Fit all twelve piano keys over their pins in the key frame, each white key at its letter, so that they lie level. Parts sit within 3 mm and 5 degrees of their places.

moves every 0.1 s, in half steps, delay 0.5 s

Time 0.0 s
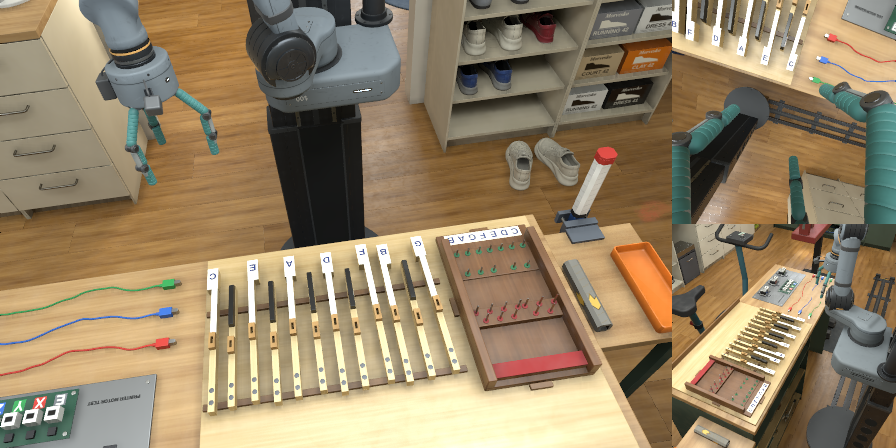C550 R422654422505599489463492408128e463551454

hold
R500496500
R500482500e500482500
R500466500e498464500
R500454500e500456500
R500450500e504458502
R500452500e504458502
R500456500e500458500
R500458500e500458500
R500460500e498458500
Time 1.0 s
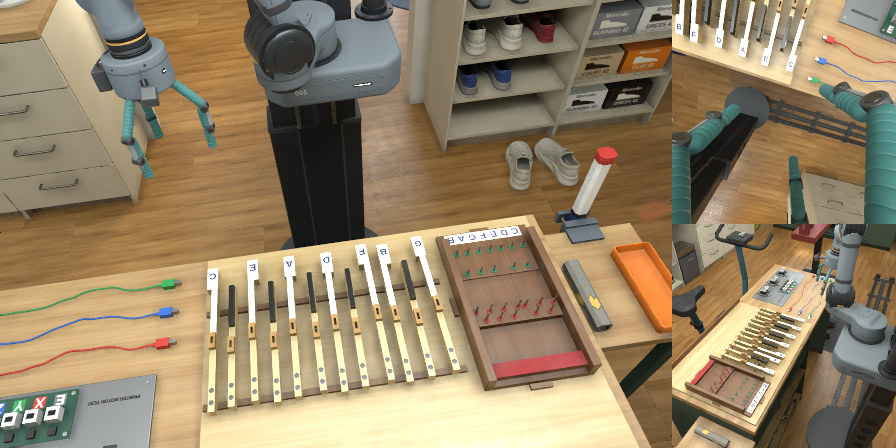C550 R422647422505599489463492408128e463545454

R500466500e496458498
R500478500e494464497
hold
hold
hold
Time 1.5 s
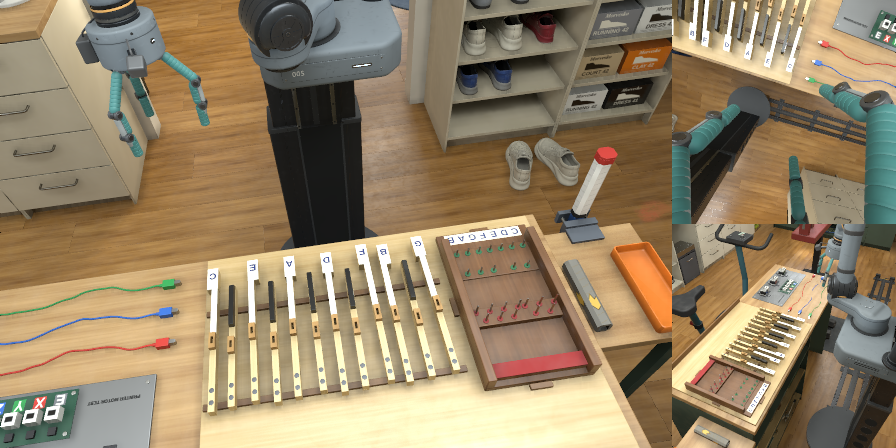C550 R422636422505599489463492408128e464536454

hold
hold
hold
R500502494
R499508486500498502500
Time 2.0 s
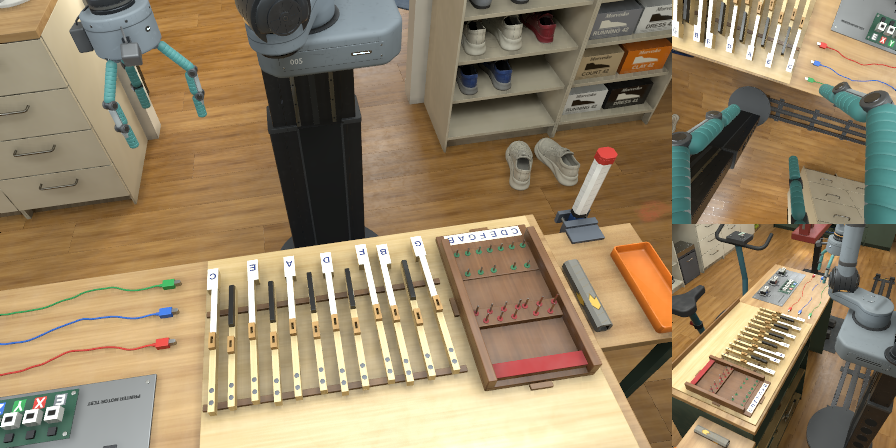C550 R422632422505599489463492408128e463529454

R500514474498496502500
R503520464498496504500
R504526453498494504500e482504481
R509532441497492506500e478506478
R514540431495492506500e479508470
R524544422493492507500e485510459
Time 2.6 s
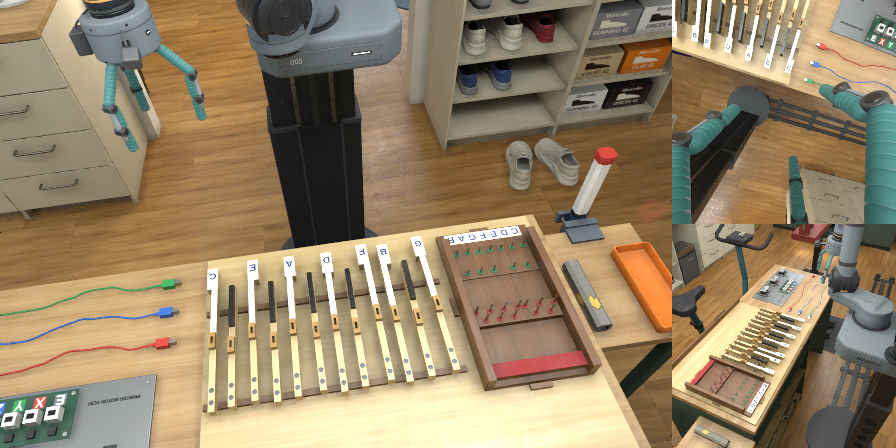C550 R422633420504599489464491407128e462529453

R535546415493492507500e488512453
R549550412491490507500e494516446
R559554411489490507500e501518442
R571554412487490507500e511520437
R583554417487490507500e521524434
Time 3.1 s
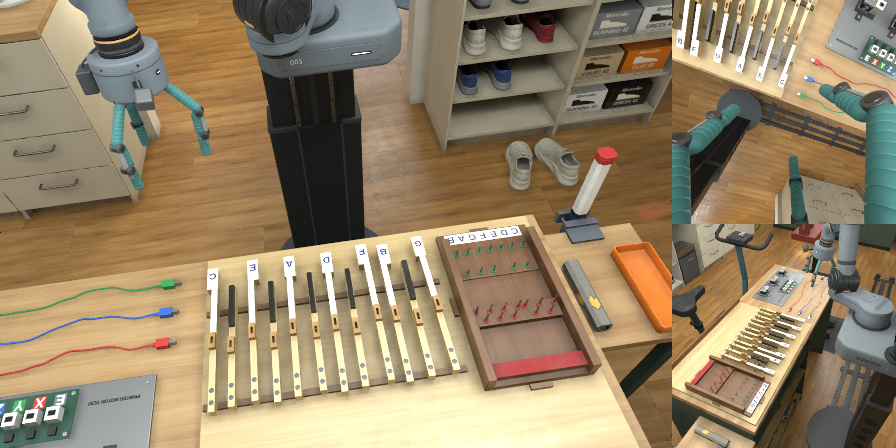C550 R424642405501599487470488405128e458531446

R596554424485490507500e530528431
R605554433484488505500
R610550445484488503500
R613546457482488503500
R614542469482488501500
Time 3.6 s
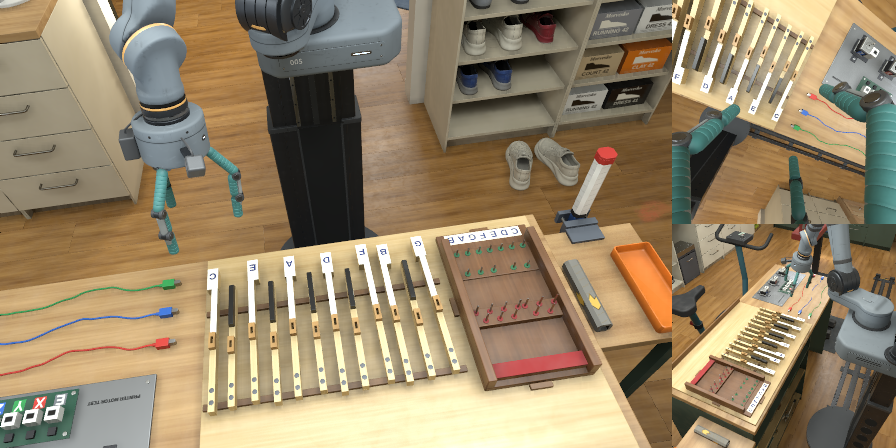C550 R440657382496598479479479404128e457536430

R611538481482486499500e569538464
R606534491484486499500e572538474
R596530502484486499500e577538482
R593526508486484497500e573536488
R585522513488484497500e566534497
